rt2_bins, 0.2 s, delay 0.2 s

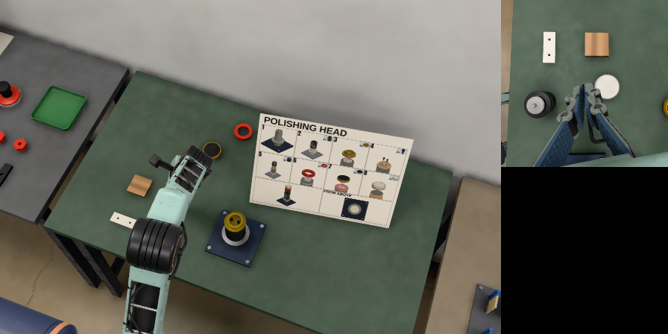R 516 86 122, 9 39 -92, 99 8 13, 3. Base. Camera -153 -289 1614, 47 10 -88, 20 -98 0

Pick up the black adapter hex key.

0 121 103 138 98 126 136 255 128 128 128
